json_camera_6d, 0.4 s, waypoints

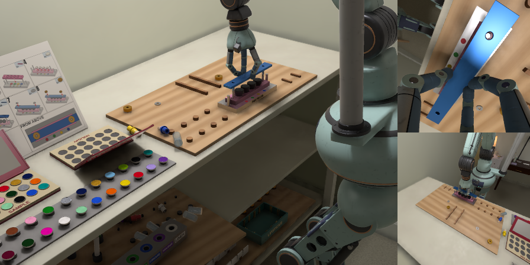R 149 -187 1690, 15 89 42, -75 -18 64, 20, tips 0 -27 147, 7 12 140, -6 12 140. Base. Camera 779, -1 -87 -50
{"arm": {"position": [0.149, -0.187, 1.690], "rotation": [-0.649, 0.415, -0.638, -0.745, -0.178, 0.642], "gripper": 0.020, "thumb": [0.000, -0.027, 0.147], "index": [0.007, 0.012, 0.140], "middle": [-0.006, 0.012, 0.140]}, "base": [0.000, 0.000, 0.000]}

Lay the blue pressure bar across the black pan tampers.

{"arm": {"position": [0.149, -0.181, 1.692], "rotation": [-0.648, 0.416, -0.638, -0.745, -0.177, 0.643], "gripper": 0.006, "thumb": [0.000, 0.001, 0.134], "index": [-0.007, -0.004, 0.129], "middle": [0.007, -0.004, 0.129]}, "base": [0.000, 0.000, 0.000]}
